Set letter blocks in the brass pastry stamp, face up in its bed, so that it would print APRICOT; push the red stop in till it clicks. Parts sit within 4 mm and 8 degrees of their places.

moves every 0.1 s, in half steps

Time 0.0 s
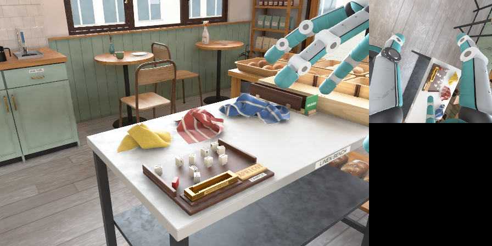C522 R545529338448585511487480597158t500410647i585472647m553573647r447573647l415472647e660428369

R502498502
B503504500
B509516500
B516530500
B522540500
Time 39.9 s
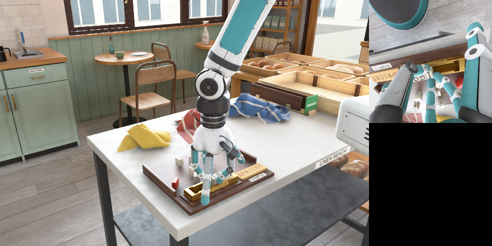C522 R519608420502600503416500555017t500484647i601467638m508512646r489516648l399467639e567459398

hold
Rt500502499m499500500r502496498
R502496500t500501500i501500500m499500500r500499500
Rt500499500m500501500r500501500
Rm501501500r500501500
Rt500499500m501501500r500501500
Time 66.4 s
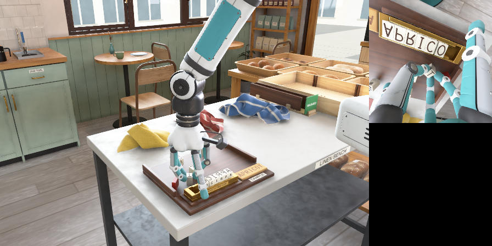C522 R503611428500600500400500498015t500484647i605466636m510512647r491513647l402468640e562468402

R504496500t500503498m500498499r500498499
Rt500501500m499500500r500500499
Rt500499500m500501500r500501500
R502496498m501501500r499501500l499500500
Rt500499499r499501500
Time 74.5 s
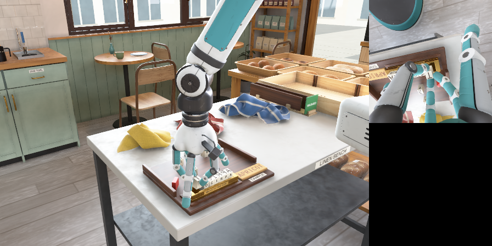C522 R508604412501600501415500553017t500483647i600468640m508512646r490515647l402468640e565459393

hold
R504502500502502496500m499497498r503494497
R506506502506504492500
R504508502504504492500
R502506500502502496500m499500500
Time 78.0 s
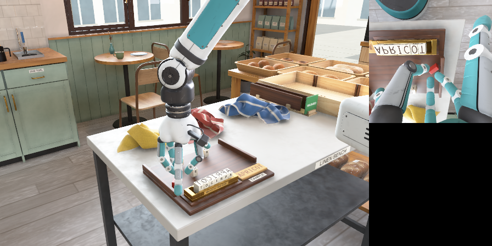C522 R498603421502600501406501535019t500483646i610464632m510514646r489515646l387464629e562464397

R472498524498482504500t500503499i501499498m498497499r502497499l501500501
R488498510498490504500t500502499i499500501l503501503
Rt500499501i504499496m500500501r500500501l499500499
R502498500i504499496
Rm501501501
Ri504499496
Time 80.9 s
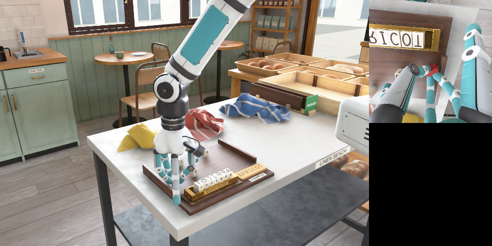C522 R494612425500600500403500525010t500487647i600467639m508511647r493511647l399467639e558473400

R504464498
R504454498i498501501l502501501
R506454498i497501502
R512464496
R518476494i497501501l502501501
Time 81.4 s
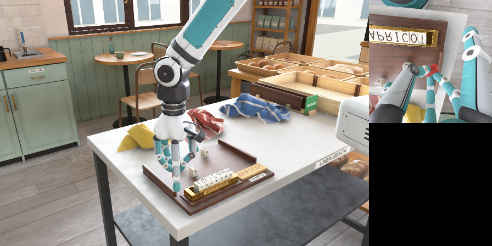C522 R495602424500600500403500525010t500487647i597469642m508511647r493511647l403469641e562466399

R522490492
R522498490t500507496m499495497l503501501
R516506492i499500501
R508508496
R504510498
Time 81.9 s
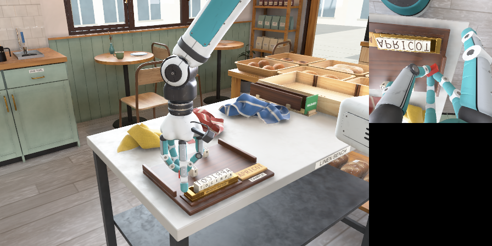C522 R499602423500600500403500525010t500488647i594469643m508511646r493511647l407470643e563464398

R504508498
hold
hold
R502498500
hold
Rm498495498r501495498
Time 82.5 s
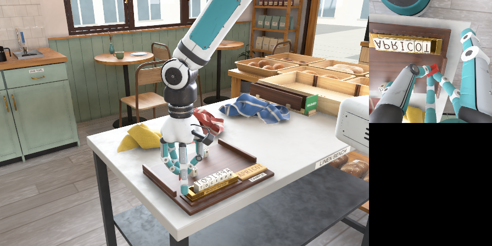C522 R499604423500600500403500525010t500488647i593469643m508511646r493511647l407470643e563464398

hold
hold
R502508498
R502518498
R504524498
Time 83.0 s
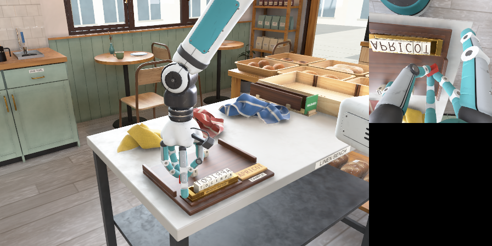C522 R499607423500600500403500525010t500488647i593469643m508511647r493511647l407470643e562466399

R504522500
R502520500
R502518500
R502514498
R502508498
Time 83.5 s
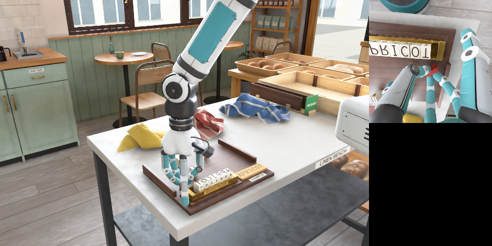C522 R499612423500600500403500525010t500488647i593469643m508511647r493511647l407470643e560470400

R502502498
hold
hold
Rt500503498m499497499r500497499
R502496500t500500501m500499500r501500500
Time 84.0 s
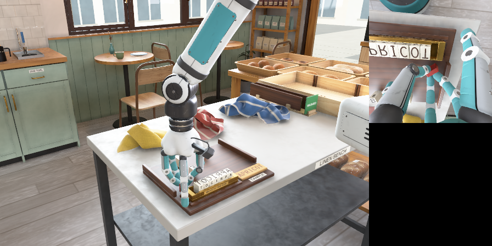C522 R499612423500600500403500525010t500487647i593469643m508511647r492511647l407470643e559470400

Rt500499500m500501500r500501500
Rm501501500r499501500
Rt500499499
Rm501501500r499501500
Rt500495500m503503500r497503500
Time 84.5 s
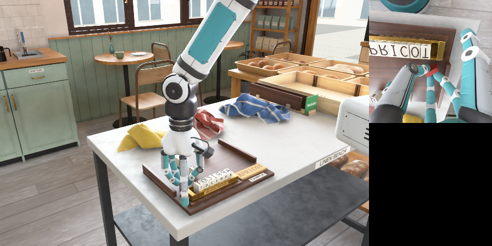C522 R499612423500600500403500525014t500485647i593469643m509512647r492513647l407470643e559470400

Rt500496500
R502482498i508498495m502502500l492497495
R502464498i512496492r499501500l487495492
R502456498500504500500i513496491l486495491
R504458498500510500500i512496491l489496492
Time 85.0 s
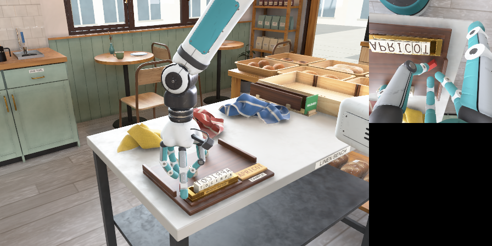C522 R499605423500600500404500528021t500481647i605466636m511515647r489515647l394465635e562466399

R502472498500528500500t500496500i508497493m502503500r498503500l493498494
R500486498500546500500t500493500i505498495m504506500r496506500
R498496498500564500500t500493500r496506500l497499497
R498496498500580500500
R498498496500588500500i502500498
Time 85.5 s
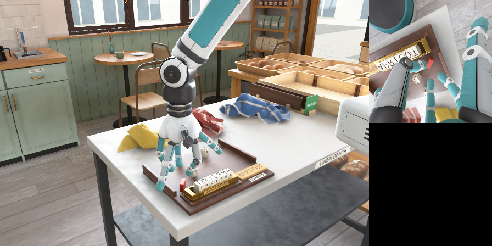C522 R498603422500600500432500574035t500474647i608465634m515520647r485521647l388463629e563464398

R498498496500588500500i505499496
R498498498500582500500
R500498498500572500500
R500498498500554500500
R500498498500534502500
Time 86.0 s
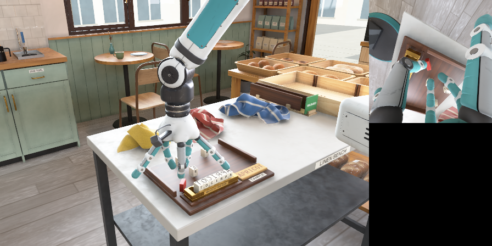C522 R497603422500600500490500599036t500474647i611464631m515521647r485521647l388463629e562465398

R502498498500516502500i502499498
R504496498500506500500
hold
hold
R502498500
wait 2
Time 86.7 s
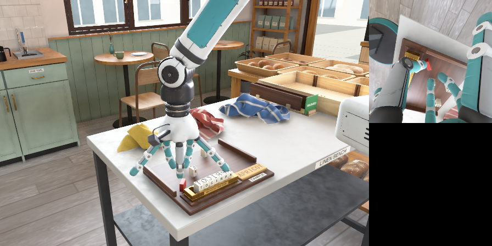C522 R497603422500600500494500600036t500474647i613463629m515521647r485521647l388463629e562465398

R502506498
R502514498
R502524500
R502528500
R504530500
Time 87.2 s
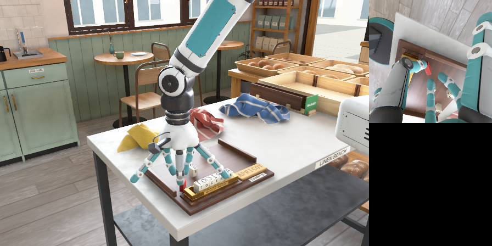C522 R497608422500600500494500600036t500474647i613463629m515521647r485521647l387463629e560468399

R504526498t500502500m498498500r501497500
R504518498t500506500m497495500r503495500
R502508498502498502500m497495500
R502500500t500506499m496495499r504495499
R502498500500500500500t500502499i499500500m498498499r502497499
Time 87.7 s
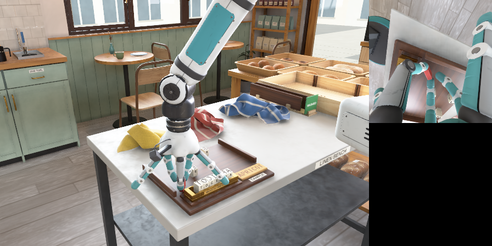C522 R497612422500600500494500600026t500479647i613463629m511515647r488518648l387463629e559470399

Rt500505497i497501502m498497498r503494497l504501504
Ri494502505m498498498r503494496l506502505
R504498498t500507497i494502505m498497498r504493496l506502505
Ri494502505l506502505
Rt500506498i494502505r503493497l506502505
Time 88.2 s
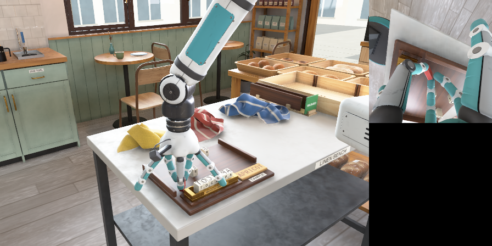C522 R497612422500600500494500600022t500480646i606465634m509512644r488518647l394465635e559471399

Ri494502504l506502505
Ri494502504r502492497l506502504
Ri494502504l503501502
R502494500i495502504l502501501
R502480500i495502503l503501502
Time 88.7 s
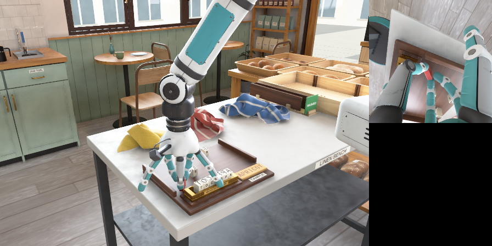C522 R497612422500600500494500600022t500480647i598468640m509512644r488518647l401468640e559470399

R502466498
R504454498500498500500
R504454496500494498500i499500501
R506462490496484496500
R508476484494470492500
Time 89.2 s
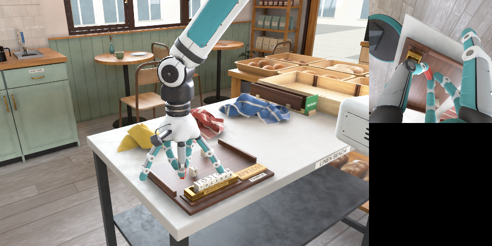C522 R498602421502600498485502599022t500480647i594469643m509512644r488518647l403468642e562464398

R512488476492452484500
R515496468492440480500
R517500464494434478500
R515498464496434476500
R514500470498442478500
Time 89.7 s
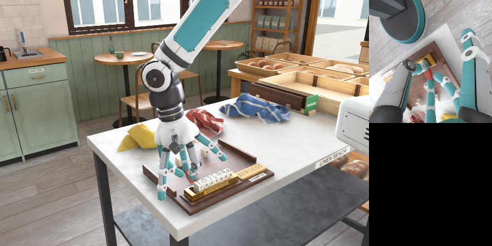C522 R502601412522597499436515576022t500480647i594469643m509512644r488518647l404469642e559467394

R512504476500456484500
R510510484502474492500
R508516492502488496500
R504516496500496498500
R500512498
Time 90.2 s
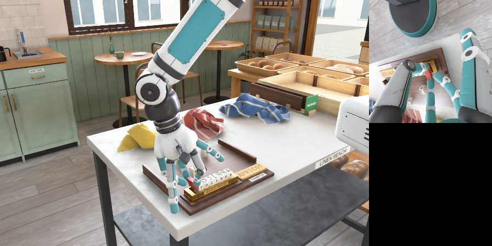C522 R503605410528596504425519564022t500480647i594469643m509512644r488518647l404469642e556471390

hold
hold
hold
R504498500
hold
hold
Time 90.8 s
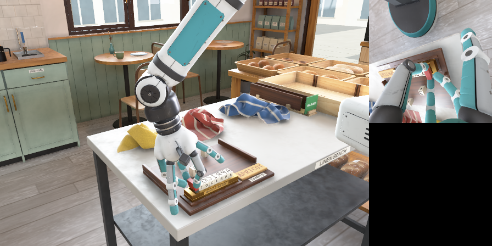C522 R503605410528596504425519564022t500480647i594469643m509512644r488518647l404469642e555472391

R502498498
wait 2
R504500500
R504504500502500500500
R504504498
R502502498
R500500500
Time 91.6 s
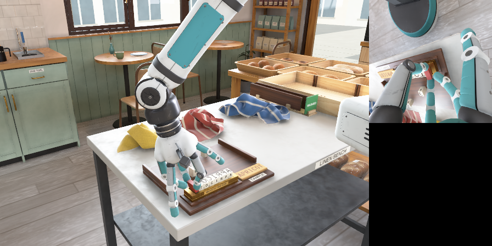C522 R503606410528596505425519564022t500480647i594469643m509512644r488518647l404469642e555472390

R498498500
R498498502498500502500
R500498502496500506500
R504498504490500516500
R508496504486500526500
